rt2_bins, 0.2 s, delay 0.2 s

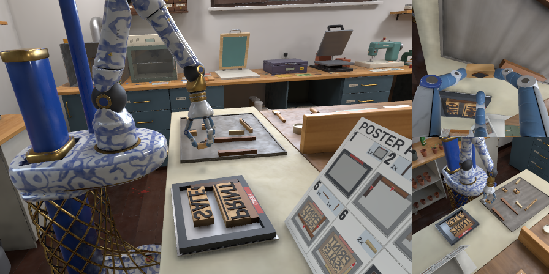R 370 -27 75, 8 -25 -97, 97 -19 13, 53, tips 0 -36 146, 30 18 146, -28 16 146. Base. Camera 298 -879 452, 8 92 -39, 99 -11 -4

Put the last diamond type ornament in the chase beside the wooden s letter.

0 121 85 130 127 129 121 186 128 128 128 128 128 128 128 128 128 128 128 128
